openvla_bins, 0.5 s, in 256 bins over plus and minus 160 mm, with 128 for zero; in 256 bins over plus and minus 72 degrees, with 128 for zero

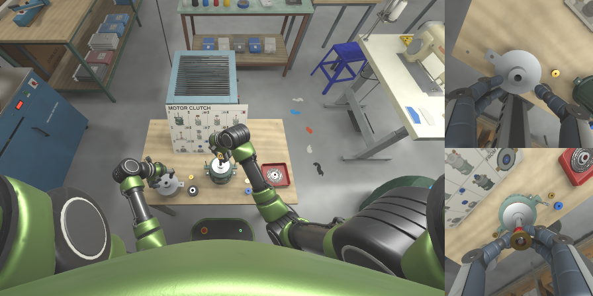R -10 38 813, 2 50 87, 82 49 -30, 14, tips 0 -16 145, 12 14 146, -12 15 146. L -281 154 859, 1 46 89, 86 -45 23, 52, tips 0 35 146, 12 -34 146, -12 -34 147. Base. Head 0 63. Camera 1714, 0 -45 -89

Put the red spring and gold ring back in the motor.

128 133 137 130 128 127 0 128 128 128 128 129 129 128 128 128 128 128 128 128 128 128 105 128 128 128 128 128 128 128 128 128 128 128 128 128 128
